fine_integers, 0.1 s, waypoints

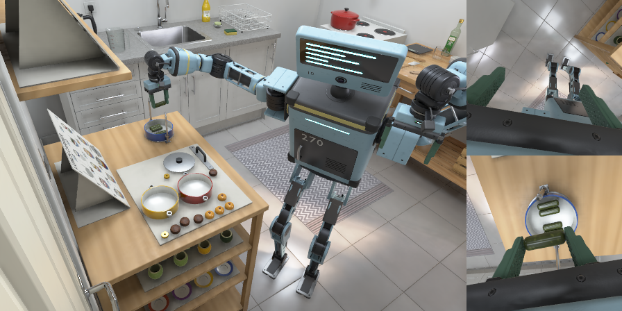R 242 -754 190, -4 3 -100, 94 -34 -5, 58. L 341 266 435, 0 0 -100, 0 -100 0, 110. Base. Camera 1240 226 970, -69 -39 -62, -53 84 6
24174,-75358,19023,-25335,-17813,279,5754,34091,26559,43480,31389,30,42,11000,0,0,0

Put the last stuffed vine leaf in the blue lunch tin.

23642,-78089,13952,-25365,-17877,422,5654,34098,26561,43457,31414,27,10,11000,-36,0,3
